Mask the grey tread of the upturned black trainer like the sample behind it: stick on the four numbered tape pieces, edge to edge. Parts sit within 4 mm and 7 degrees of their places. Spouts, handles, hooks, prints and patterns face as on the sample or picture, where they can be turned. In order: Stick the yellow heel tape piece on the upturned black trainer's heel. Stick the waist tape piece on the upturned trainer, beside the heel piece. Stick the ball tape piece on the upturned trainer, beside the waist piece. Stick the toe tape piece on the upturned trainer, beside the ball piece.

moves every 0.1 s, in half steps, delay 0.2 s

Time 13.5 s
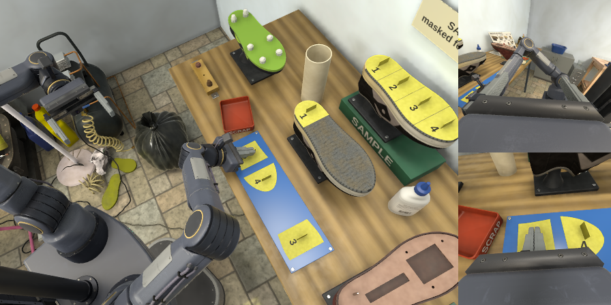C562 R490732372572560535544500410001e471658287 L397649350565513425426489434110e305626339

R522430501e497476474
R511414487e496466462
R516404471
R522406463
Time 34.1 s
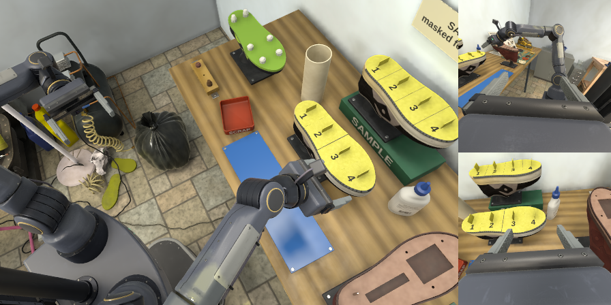C562 R538675319571561536545500411100e455631233 L397649350565513425426489434110e305626339

hold
hold
hold
hold
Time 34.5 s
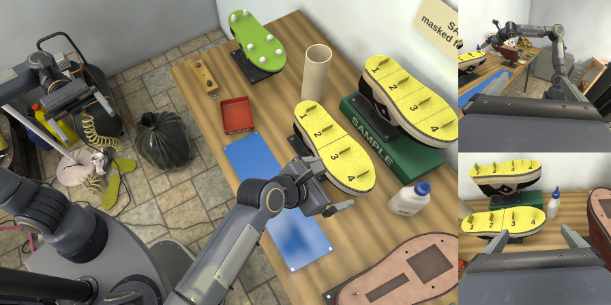C562 R538675319571561536545500411110e455631233 L397649350565513425426489434110e305626339

hold
hold
hold
hold
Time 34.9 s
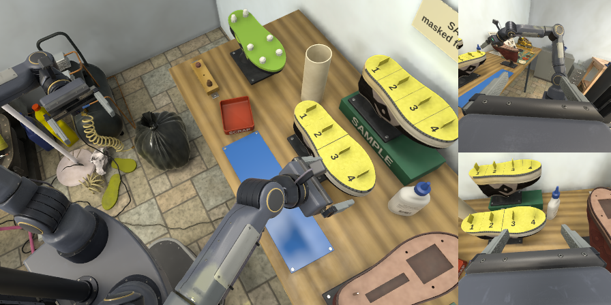C562 R538675319571561536545500411110e455631233 L397649350565513425426489434110e305626339

hold
hold
hold
hold
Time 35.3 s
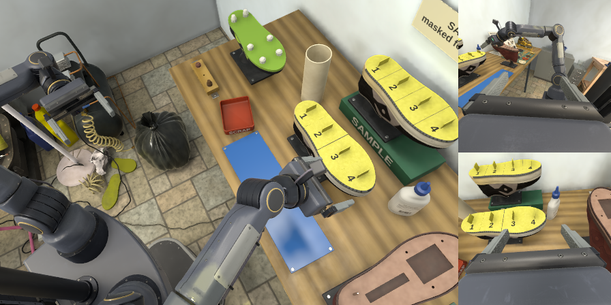C562 R538675319571561536545500411110e455631233 L397649350565513425426489434110e305626339

done
